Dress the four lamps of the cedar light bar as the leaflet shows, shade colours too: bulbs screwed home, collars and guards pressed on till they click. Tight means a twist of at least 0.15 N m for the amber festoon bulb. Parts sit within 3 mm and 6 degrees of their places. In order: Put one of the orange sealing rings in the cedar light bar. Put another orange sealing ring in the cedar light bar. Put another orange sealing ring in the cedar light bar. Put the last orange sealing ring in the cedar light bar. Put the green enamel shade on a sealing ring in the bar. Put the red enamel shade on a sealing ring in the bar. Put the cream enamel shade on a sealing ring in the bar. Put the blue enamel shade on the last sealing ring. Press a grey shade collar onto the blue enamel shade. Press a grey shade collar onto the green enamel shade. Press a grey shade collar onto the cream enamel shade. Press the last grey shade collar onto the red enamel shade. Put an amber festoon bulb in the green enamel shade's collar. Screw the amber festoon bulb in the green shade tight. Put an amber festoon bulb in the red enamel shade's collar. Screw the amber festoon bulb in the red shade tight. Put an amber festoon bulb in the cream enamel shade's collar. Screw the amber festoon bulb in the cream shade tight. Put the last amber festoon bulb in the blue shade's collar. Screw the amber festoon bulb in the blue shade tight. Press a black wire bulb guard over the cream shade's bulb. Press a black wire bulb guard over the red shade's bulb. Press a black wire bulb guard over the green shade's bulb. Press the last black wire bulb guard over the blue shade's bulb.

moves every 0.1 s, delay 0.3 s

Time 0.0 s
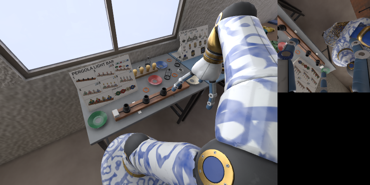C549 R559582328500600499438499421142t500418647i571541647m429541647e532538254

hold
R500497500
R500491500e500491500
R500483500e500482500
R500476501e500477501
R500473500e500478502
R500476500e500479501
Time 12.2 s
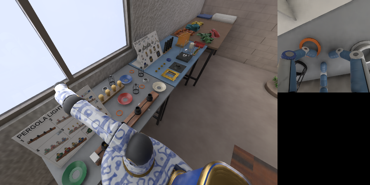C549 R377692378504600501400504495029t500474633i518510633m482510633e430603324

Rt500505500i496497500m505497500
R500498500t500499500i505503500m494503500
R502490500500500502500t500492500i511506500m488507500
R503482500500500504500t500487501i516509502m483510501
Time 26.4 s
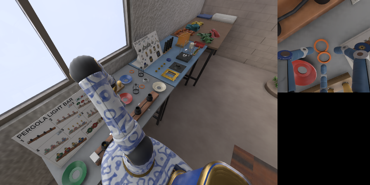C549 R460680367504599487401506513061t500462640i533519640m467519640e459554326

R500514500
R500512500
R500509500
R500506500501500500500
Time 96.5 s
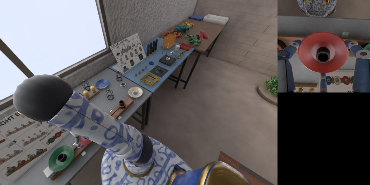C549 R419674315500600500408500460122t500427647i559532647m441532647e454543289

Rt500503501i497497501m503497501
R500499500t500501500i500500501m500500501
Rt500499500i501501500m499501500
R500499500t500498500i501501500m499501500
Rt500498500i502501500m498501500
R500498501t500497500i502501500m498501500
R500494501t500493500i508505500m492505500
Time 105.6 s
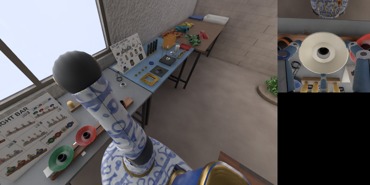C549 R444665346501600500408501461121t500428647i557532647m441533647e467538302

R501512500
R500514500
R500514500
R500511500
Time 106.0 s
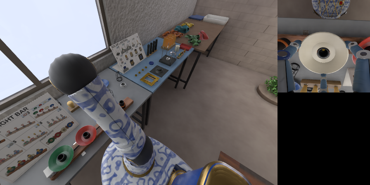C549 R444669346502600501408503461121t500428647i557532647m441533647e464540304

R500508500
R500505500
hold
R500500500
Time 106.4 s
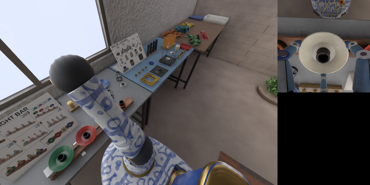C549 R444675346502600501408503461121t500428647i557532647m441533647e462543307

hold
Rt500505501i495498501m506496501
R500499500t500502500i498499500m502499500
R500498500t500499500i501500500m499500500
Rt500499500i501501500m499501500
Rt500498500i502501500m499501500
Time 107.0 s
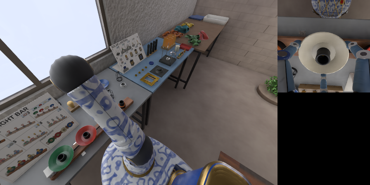C549 R444675346502600501408503461121t500428647i557532647m441533647e461543307

Rt500498500i502501500m498501500
R500498500t500495500i506504500m495503500
R500495500t500491500i511507500m491506500
R500490500t500493500i510507500m491506500
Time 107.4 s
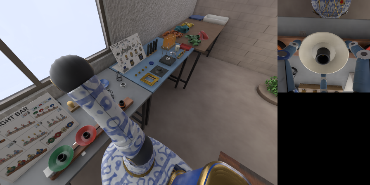C549 R444675346502600501408503461125t500426647i559533647m439534646e462543307

R500483500499500501500
R501478500499500502500
R501481500t500501500
R500487500499500501500
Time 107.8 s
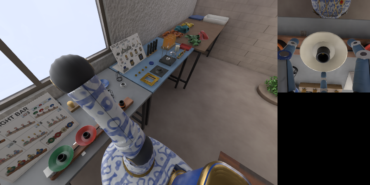C549 R444672346502600501408502461142t500417646i570540646m430541646e465540305

hold
hold
R500500500
hold
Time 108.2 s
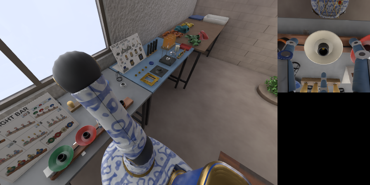C549 R444665346500600500408500461142t500418647i571541647m429541646e469537303

hold
B505501500
B514503500
B523504500
B530505500
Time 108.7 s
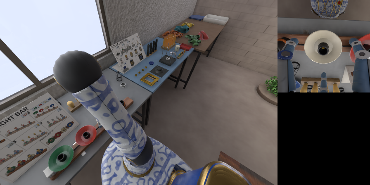C549 R444665346500600500408500461142t500418646i571541647m429541646e468537303

B536506500
B538507499
B537507499
B533506500
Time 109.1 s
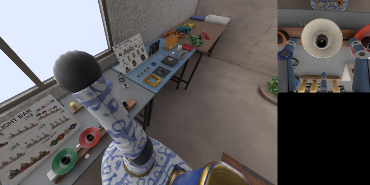C549 R444665346500600500408500461142t500418646i571541647m429541646e467538304

B527504500
B518503500
B509502500
hold
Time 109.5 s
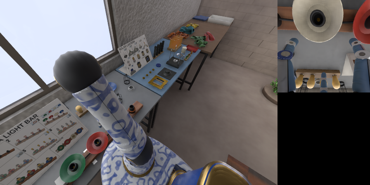C549 R444665346500600500408500461142t500418646i571541647m429541646e468538303

hold
hold
hold
hold
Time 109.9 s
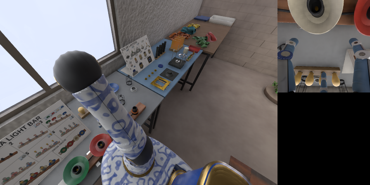C549 R444665346500600500408500461142t500418646i571541647m429541646e469538303

R500498505
R500497511
R499495521500499500500
R498492532500497500500
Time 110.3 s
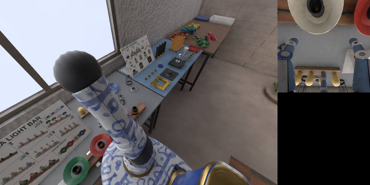C549 R444664347500600500408500461142t500418646i571541647m429541646e469538303

R498488544500494500500
R497486553500492500500
R497487559501491499500
R497491561501489499500
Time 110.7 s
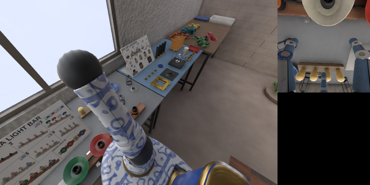C549 R443661360500600499410499456142t500418646i571541647m429541646e468540309

R496500562501489500500
R497510562501489500500
R497519561501489500500e491540542
R497523559501490501500
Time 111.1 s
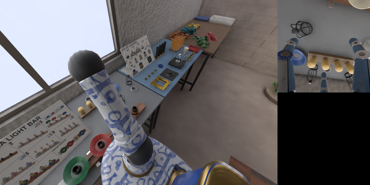C549 R442658386501600499418500443142t500418646i571541647m429541646e465549323

R496526557501490501500
R496527555502491501500
R496526547502494501500
R497525537502497501500
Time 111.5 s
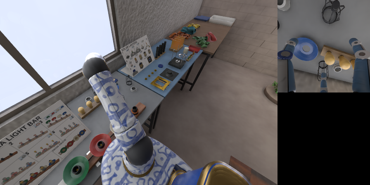C549 R440667411501600498428499431142t500418646i571541647m429541646e462569342

R498522524
R499518513
R498511505
R499505502
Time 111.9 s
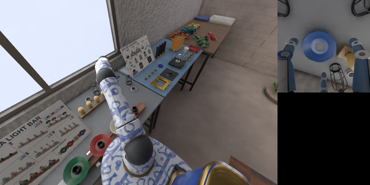C549 R439677427501600499432500427142t500418646i571541647m429541646e464591354

R499502501500500500500
hold
R500500500
hold
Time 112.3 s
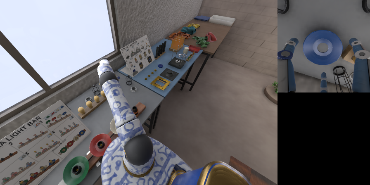C549 R439680429500600500432500427142t500418646i571541647m429541646e465595355

R500500500
R501504501
R502508501501500500500
R502511501
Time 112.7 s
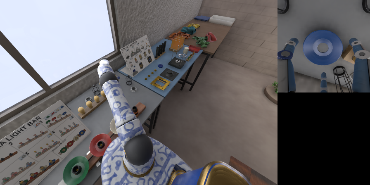C549 R439680429500600500432500427142t500418646i571541647m429541646e465595355

R500512500
R500514500
R500513500
R500507500
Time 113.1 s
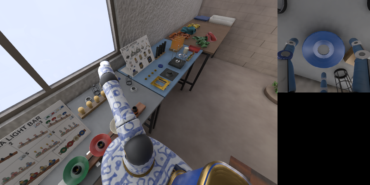C549 R439685429500600500432500427142t500418646i571541647m429541646e465597356

R500502500
R500500500
hold
Rt500503500i498498500m503498500
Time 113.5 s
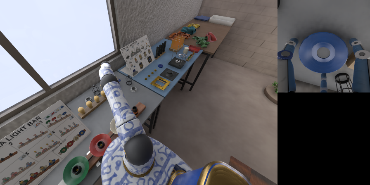C549 R439688429500600501432501427142t500418646i571541647m429541646e465599356

Rt500509500i493496500m508495500
Rt500512500i490494500m511494500
Rt500511500i490494500m510494500
Rt500508500i496498500m504498500
Rt500501500i496498500m499500500
Rt500496501m504497501
Rt500499502i492495502m510493502
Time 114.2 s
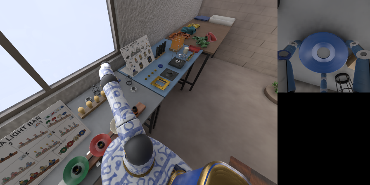C549 R439688429500600501432501427123t500430647i560535647m440535646e465599356

R500499500t500502502i494496502
R500495500t500507501i491495501m510495501
R501488499
R504478495
